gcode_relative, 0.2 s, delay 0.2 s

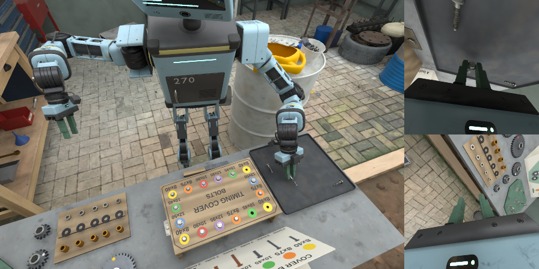R 344 -498 267, 43 0 -90, 89 -16 42, 33. L 497 372 43, 47 14 -87, -33 95 -2, 19. Base. Camera 886 -35 838, -64 5 -77, 10 99 -2

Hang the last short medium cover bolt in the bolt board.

T2 G91 G1 X14.2 Y-6.7 Z19.1 A-5.8 B3.2 C4.9 S0.5
